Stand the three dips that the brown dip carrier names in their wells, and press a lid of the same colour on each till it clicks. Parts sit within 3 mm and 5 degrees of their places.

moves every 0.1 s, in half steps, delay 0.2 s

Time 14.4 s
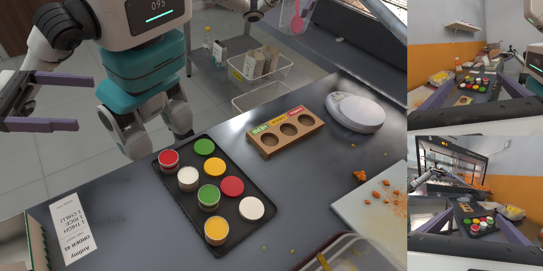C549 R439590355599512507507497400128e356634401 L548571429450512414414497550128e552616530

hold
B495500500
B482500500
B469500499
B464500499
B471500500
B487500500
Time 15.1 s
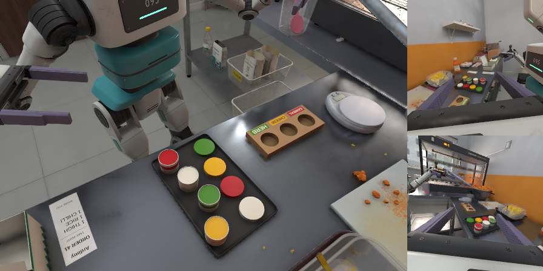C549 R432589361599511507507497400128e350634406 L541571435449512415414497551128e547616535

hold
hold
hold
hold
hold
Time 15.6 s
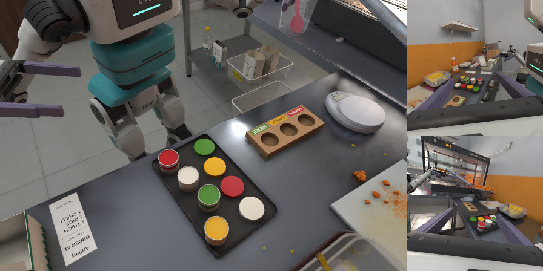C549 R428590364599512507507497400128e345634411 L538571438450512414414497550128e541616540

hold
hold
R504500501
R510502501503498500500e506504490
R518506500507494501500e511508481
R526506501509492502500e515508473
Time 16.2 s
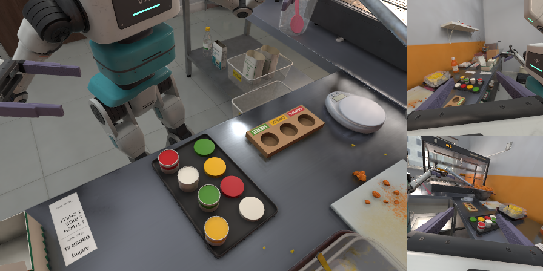C549 R428590365599512507507497400128e345634411 L537571438450512414414497550128e541616540

R533506504509492502500e519508469
R540508505509492505500e524510463
R547510506510490506500e529510457
R553510509512488508500e532508451
R556510511512488510500e534504445
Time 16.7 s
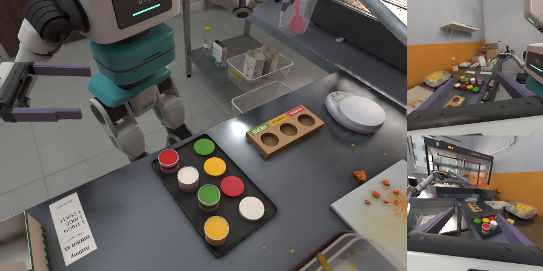C549 R436591365598513515514505401128e350636404 L537571438450512414414497550128e541616540

R559510514511488515500e539500442
R562510516511488518500e542496438
R565512519510490519500e543490437
R564512520506492521500e542486436
R561514518503494524500e543478434
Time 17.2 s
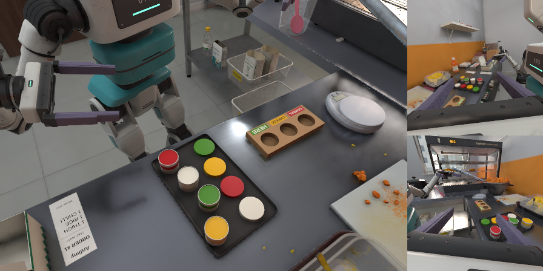C549 R453594369593522529525519405128e360637388 L537571438450512414414497550128e541616540

R558516515501498527500e545472435
R554518514499500528500e542466438
R549520510497504529500e537460442
R543522502497510529500e533456446
R538522496494514529500e530452449
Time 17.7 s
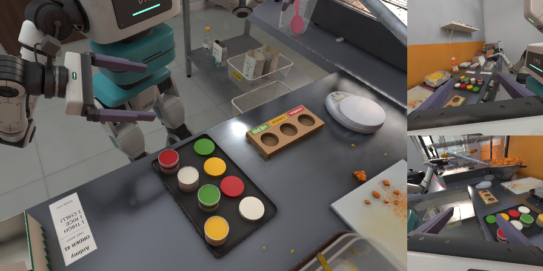C549 R470598374584543534524528407128e372630370 L537571438450512414414497550128e541616540

R532522488491516526500e526448454
R525522480489520525500e521448460
R519520472489524522500e516448466
R513516466487526518500e509448471
R508514462486526517500e506448474
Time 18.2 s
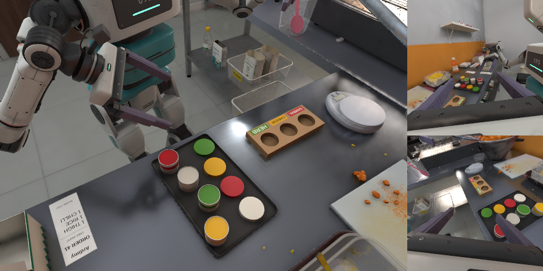C549 R480605372572566520504525403128e380616356 L537571438450512414414497550128e541616540

R504510459487526515500e505450478
R499508457488526511500e500454484
R497506458489526509500e498460487
R494502461489524507500e498464490
R494500464490520505500e494468492
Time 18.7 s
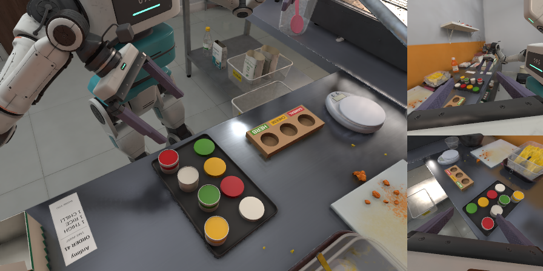C549 R482609361563578493476511404128e382602349 L538571438450512414414497550128e541616540

R493500468492518503500e497472495
R492498472493516502500e495478496
R494498479496512502500e497484497
R496498486496508502500e497488497
R498500490
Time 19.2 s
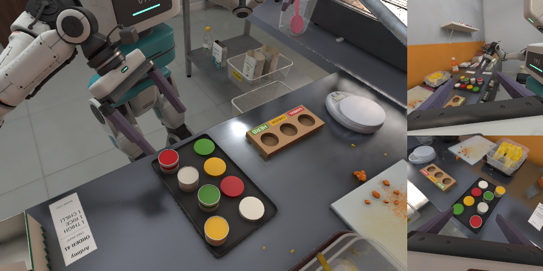C549 R480609351556579475457502410128e381594347 L537571438450512414414497550128e541616540

hold
R500500500
hold
hold
R503520503500502500460
R504544501500504500460
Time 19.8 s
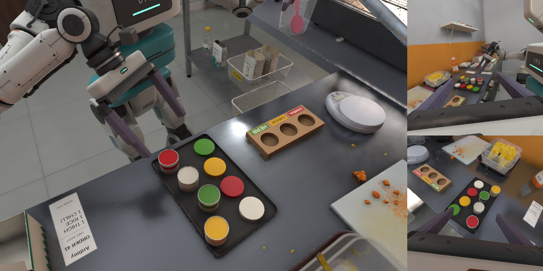C549 R479609349554579471454500411128e381592347 L537571438450512414414497550128e541616540

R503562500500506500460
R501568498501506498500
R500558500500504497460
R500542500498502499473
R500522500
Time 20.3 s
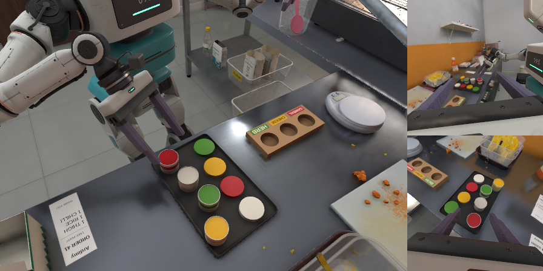C549 R480623349553579470450501414078e378596348 L537571438450512414414497550128e541616540

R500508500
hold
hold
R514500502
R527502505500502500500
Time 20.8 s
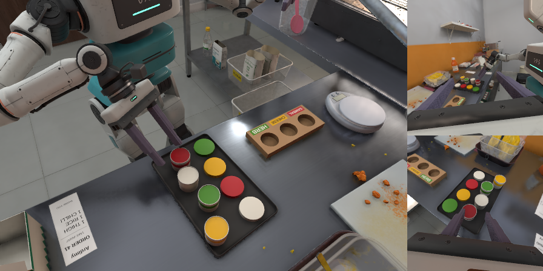C549 R480627349553579469449500414061e376598350 L537571438450512414414497550128e541616540

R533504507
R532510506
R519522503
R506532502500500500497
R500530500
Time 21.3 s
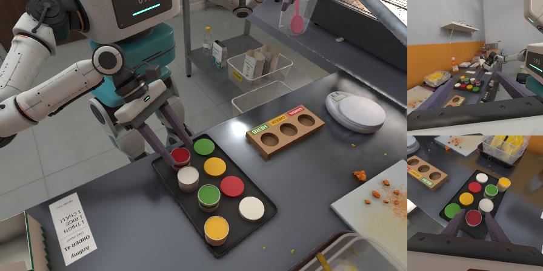C549 R487629351553579468449500414061e385602348 L538571438450512414414497550128e541616540

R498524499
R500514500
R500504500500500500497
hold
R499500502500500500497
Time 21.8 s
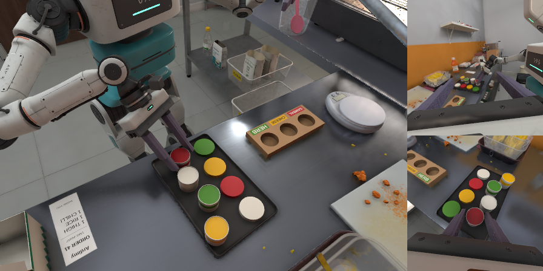C549 R488635351553579468448500414055e384604350 L537571438450512414414497550128e541616540

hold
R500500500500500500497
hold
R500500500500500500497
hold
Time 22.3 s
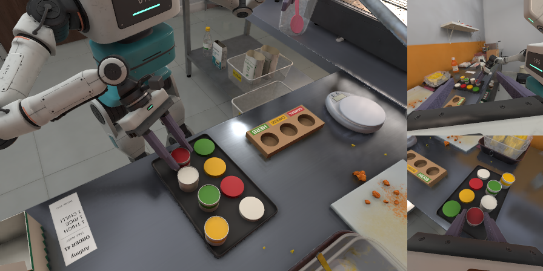C549 R487635351553579468449500414050e383604350 L537571438450512414414497550128e541616540

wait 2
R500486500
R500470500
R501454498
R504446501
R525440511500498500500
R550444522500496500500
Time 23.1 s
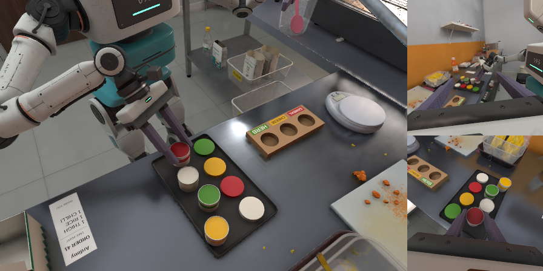C549 R488627351553579468448500414050e385603349 L537571438450512414414497550128e541616540

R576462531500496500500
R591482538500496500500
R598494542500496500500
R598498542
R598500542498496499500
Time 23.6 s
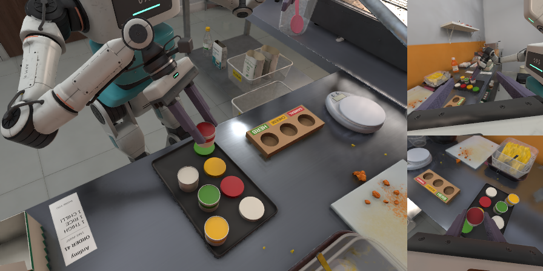C549 R506617358554579471452500413050e408600347 L537571438450512414414497550128e541616540

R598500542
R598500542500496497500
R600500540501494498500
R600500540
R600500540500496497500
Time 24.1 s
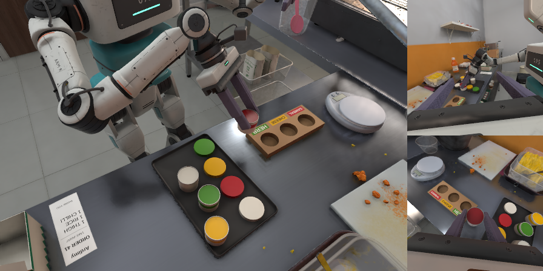C549 R533617370554579472454500411050e435598356 L537571438450512414414497550128e541616540

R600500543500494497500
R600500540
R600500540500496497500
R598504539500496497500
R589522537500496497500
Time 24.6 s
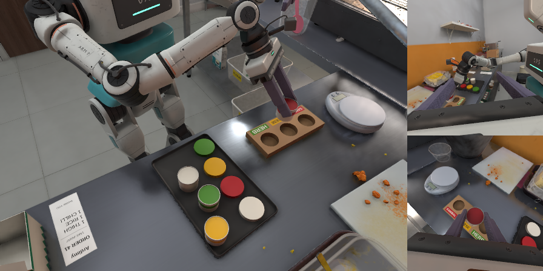C549 R561617382555580474458500409050e456591371 L537571438450512414414497550128e541616540

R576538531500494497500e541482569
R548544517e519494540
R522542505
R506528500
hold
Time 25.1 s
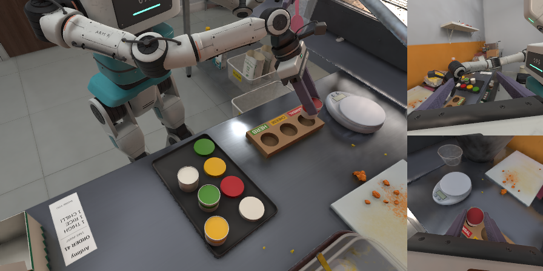C549 R580626390556579476461500408050e470585391 L537571438450512414414497550128e541616540

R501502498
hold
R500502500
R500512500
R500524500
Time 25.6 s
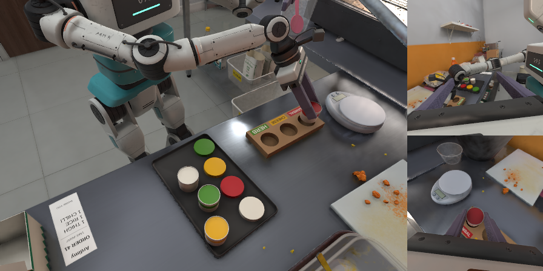C549 R580628390557579476461500408050e469586391 L537571438450512414414497550128e541616540

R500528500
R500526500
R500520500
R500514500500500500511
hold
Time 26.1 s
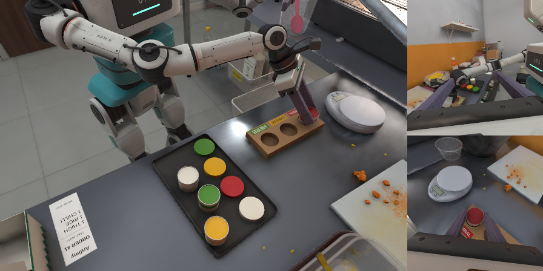C549 R580634390557579476461500408050e469589391 L537571438450512414414497550128e541616540

hold
hold
hold
hold
R499474502
R497446497
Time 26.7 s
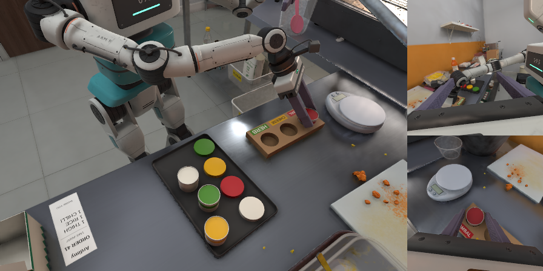C549 R580635390557579476461500408061e469590391 L537571438450512414414497550128e541616540

R482436482
R460442463500504500500
R440462447
R428482436500504500500
R423496429500506500500
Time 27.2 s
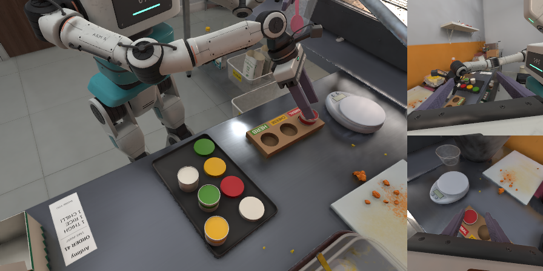C549 R576623386557579476460500408061e466586384 L538571438450512414414497550128e541616540

R423500429
R422502431502504501500
R421502430502506501500
R422502428
R423504429499504502500
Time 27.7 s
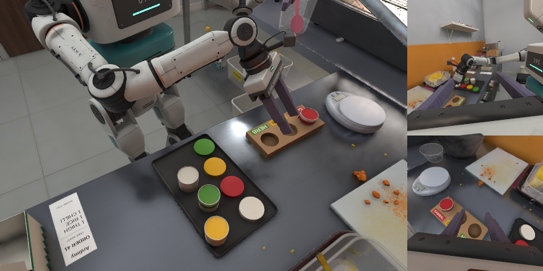C549 R555620368556578473457501410061e449590363 L537571438450512414414497551128e541616540

R422502431499506502500
R422502431
R423500429500504500500
R423500429500506500500
R424502432
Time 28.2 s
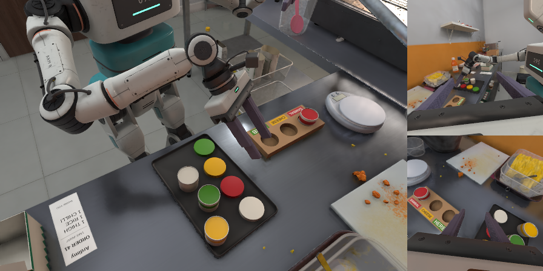C549 R533620348555578471453500412061e427593351 L538571438450512414414497551128e541616540

R424502432500504500500
R427510435500504500500
R436518440499504502500
R456528460500504503500
R476532479
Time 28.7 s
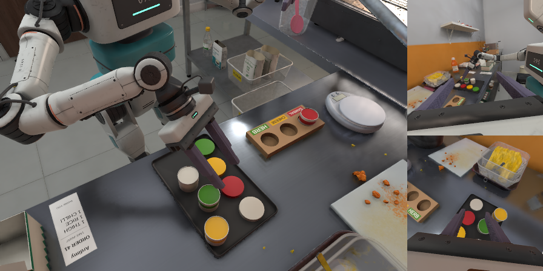C549 R512621329554578468449500414061e405594345 L537571438450512414414497551128e541616540

R491522492500502500500
hold
hold
R500500500
R500504500
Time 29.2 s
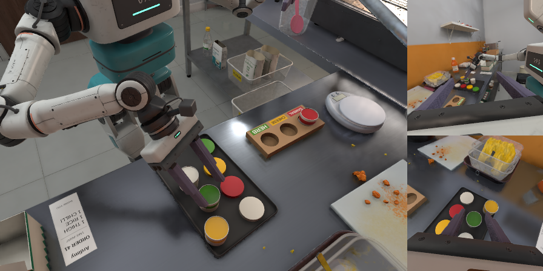C549 R506627323553578467447500415061e397596346 L537571438450512414414497550128e541616540

R500520500
R500538500500500500497
R500538500
R498528499
R500514500
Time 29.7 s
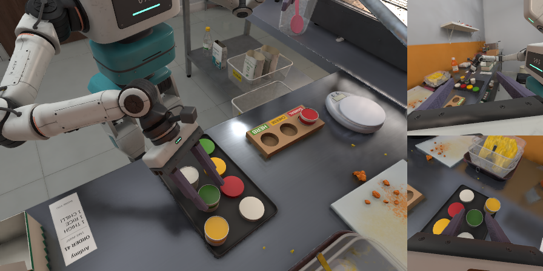C549 R506632323553578467447500415061e397597346 L537571438450512414414497550128e541616540

R500506500500500500497
R500500500
R500498500500500500497
hold
R500500500500500500497
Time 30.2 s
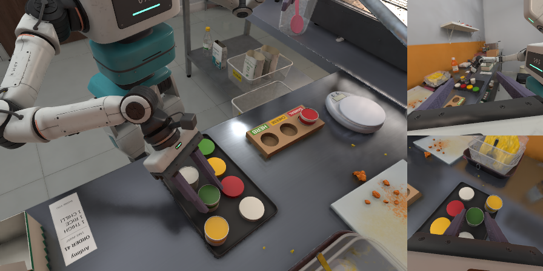C549 R506635323553578467447500415052e396599346 L537571438450512414414497550128e541616540

hold
R500500500500500500497
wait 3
R500486500
R500470500
R500454500
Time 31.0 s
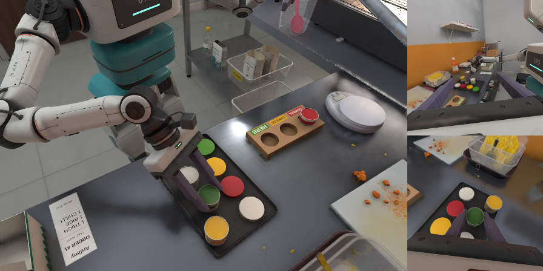C549 R506635323553578467447500415049e396599346 L537571438450512414414497550128e541616540

R503444503
R517442520
R537444540
R557462559
R568482571
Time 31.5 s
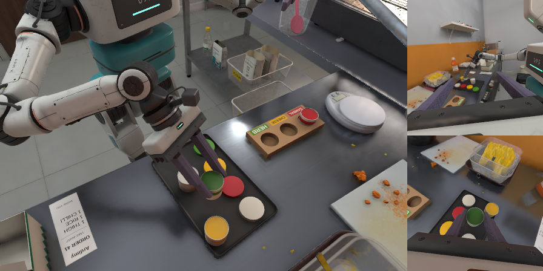C549 R508621326553578467447500415049e400594345 L537571438450512414414497550128e541616540

R571494577
R571498577
R573500578
R573500578
R572502579
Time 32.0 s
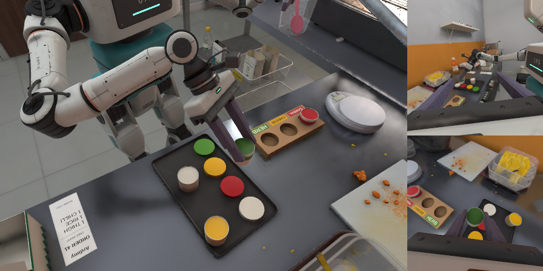C549 R527617346553578467447500415049e422592349 L537571438450512414414497550128e541616540

R569504577
R564522570
R556538558
R534546537501498498500
R513544516
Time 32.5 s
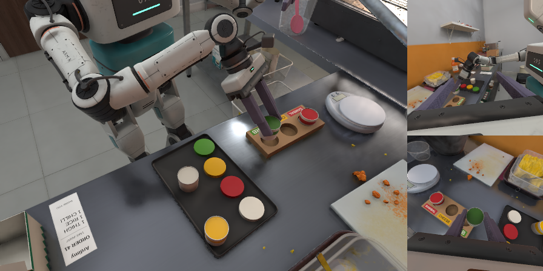C549 R546620367553578467447500415049e444591359 L537571438450512414414497550128e541616540

R503526503
R500508500
hold
R500500500
R500502500
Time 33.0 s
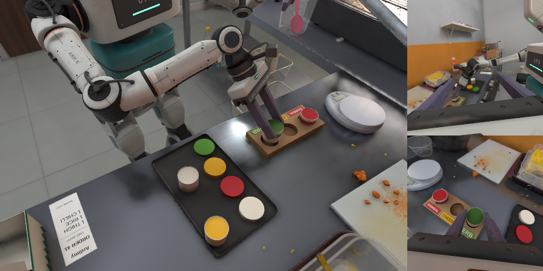C549 R549628370553578468448500415049e447595363 L537571438450512414414497550128e541616540

R500512500
R499524502
R499528502
R500524500
R500518500
R500514500500500500511
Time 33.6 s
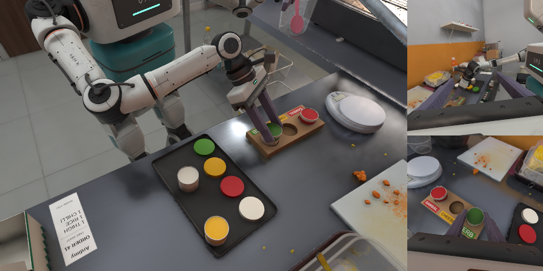C549 R549632371553578468448500415049e446598363 L537571438450512414414497550128e541616540

hold
hold
hold
hold
hold
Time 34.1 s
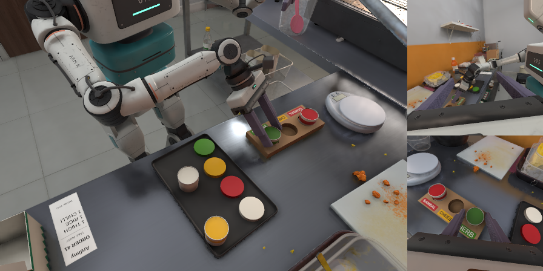C549 R549635371554578468448500415060e446599363 L537571438450512414414497550128e541616540

R500474500
R498446496
R487436478
R472442455
R461462432498502499500
R451480416
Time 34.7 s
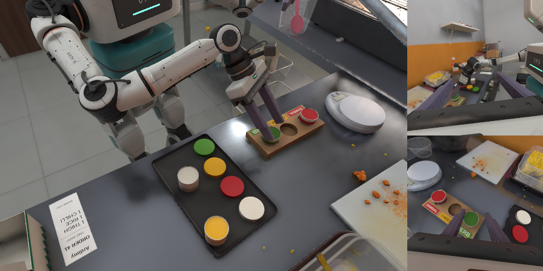C549 R547624367554578468448500415060e445595362 L538571439450512414414497550128e541616540

R446494412
R446498412
R447502411498500499500
R447500411
R445500411500502500500
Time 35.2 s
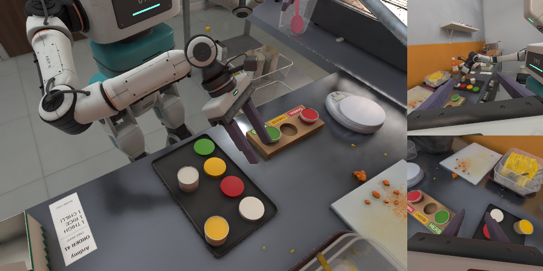C549 R533620344554577467447500415060e429593352 L537571438450512414414497550128e541616540

R445500411498502499500
R447500411
R447502411
R448510416500502500500
R454518424
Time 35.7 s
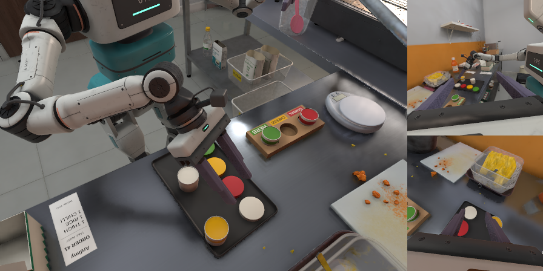C549 R518620319555576466447500415060e411593346 L537571438450512414414497550128e541616540

R469528447
R484532473498500499500
R493520489
hold
R500500500
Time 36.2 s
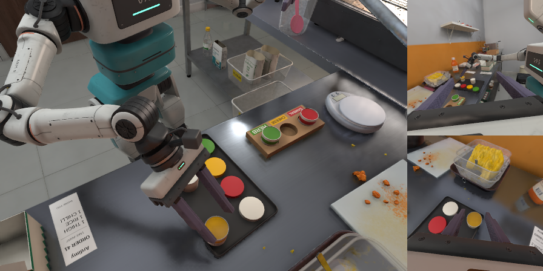C549 R509626304555576465446500416060e402595345 L537571438450512414414497550128e541616540

hold
R502504501
R502520501
R502538501500502500497
R500538500
R499530502
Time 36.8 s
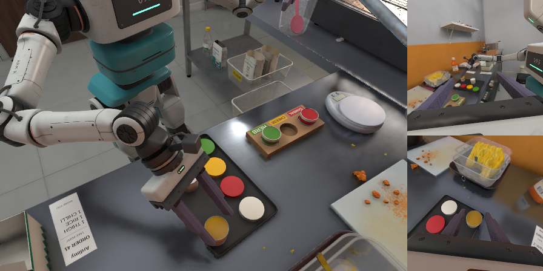C549 R509630304555576465446500416060e401596346 L537571438450512414414497550128e541616540

R500516500
hold
R500500500
R499498502500500500497
hold
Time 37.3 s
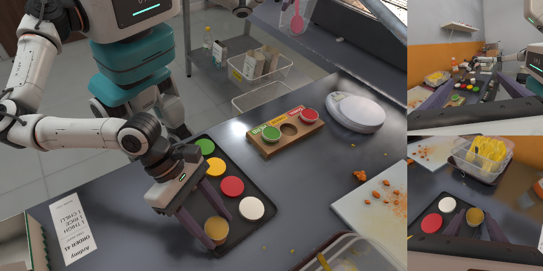C549 R509635304555576464446500416057e401599346 L537571438450512414414497550128e541616540

R500500500500500500497
hold
R500500500500500500497
R500500500
R500500500500500500497
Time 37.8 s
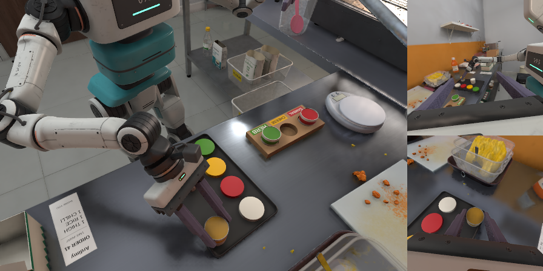C549 R509635304555576464446500416050e400599346 L537571438450512414414497550128e541616540

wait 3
R500486500
R500470500
R500454500
R503444503
R516440519500496500500
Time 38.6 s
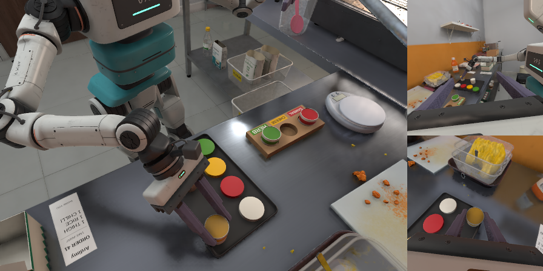C549 R509632304555576464446500416050e401597346 L537571438450512414414497550128e541616540

R529444540500494500500
R545462562500494500500
R556482576500492500500
R560494580500492500500
R560498580500492500500
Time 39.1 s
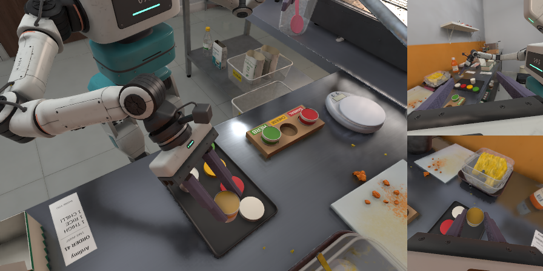C549 R515618313556575466449500414050e407592345 L537571438450512414414497550128e541616540

R559500582500492500500
R561500583500492500500
R559500582500492500500
R559500582500492500500
R559500582501492498500
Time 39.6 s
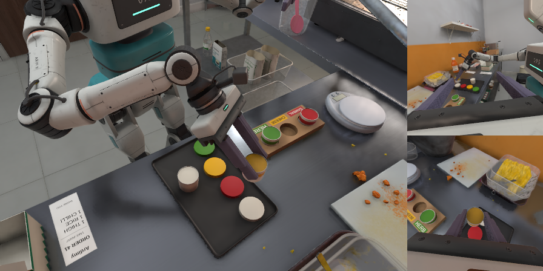C549 R532617335558576471455500411050e422592349 L537571438450512414414497550128e541616540

R559500582501492498500
R560500580500494500500
R561500583500492500500
R559502582500492500500
R556506579500492500500
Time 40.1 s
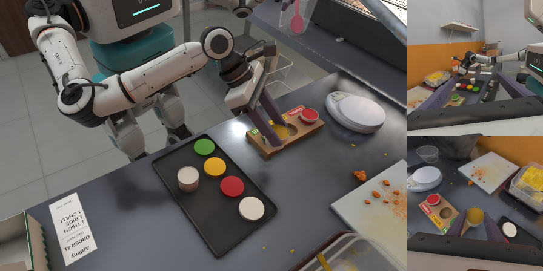C549 R549617358560576475462500408050e440591357 L537571438450512414414497550128e541616540

R551524573500492500500
R542540559500494497500
R525546535500496497500
R510540513501496498500
R502524504
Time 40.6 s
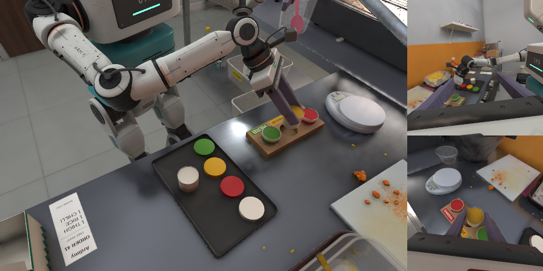C549 R563622379562576479468500405050e453592368 L538571438450512414414497550128e541616540

hold
hold
hold
R500512500
R500526500499500502500
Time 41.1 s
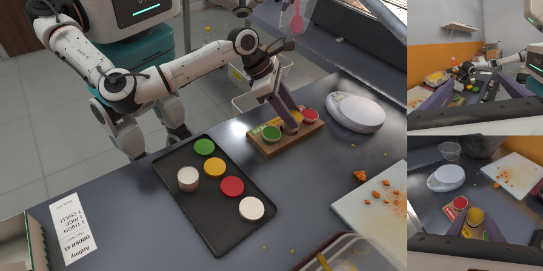C549 R565628381563576481470500405050e454595369 L537571438450512414414497550128e541616540

R500530500
R502524501
R500518500
R500514500500500500510
hold
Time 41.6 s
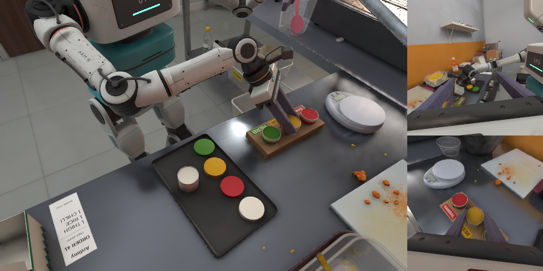C549 R565634381562576480470500405050e453597370 L537571438450512414414497550128e541616540

hold
hold
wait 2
R500474500
R497446497
R483438486
